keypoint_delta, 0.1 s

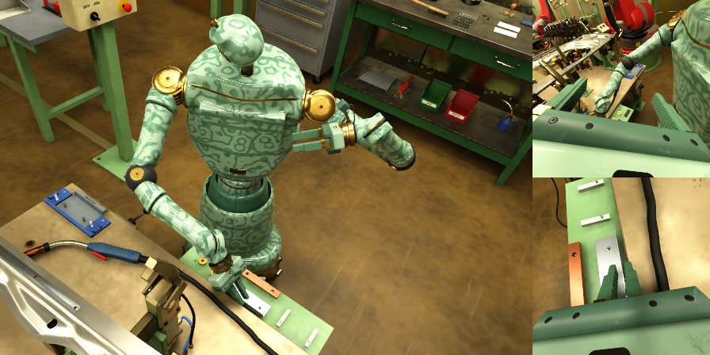R 52 1128 611, 52 76 -38, -57 -1 -82, 14. L 161 694 847, -96 29 -3, 10 41 91, 110. Base. Camera 1824, 8 70 71, 99 -11 0

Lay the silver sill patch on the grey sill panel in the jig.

R500500500492499488508499510 L500500500 B500500500
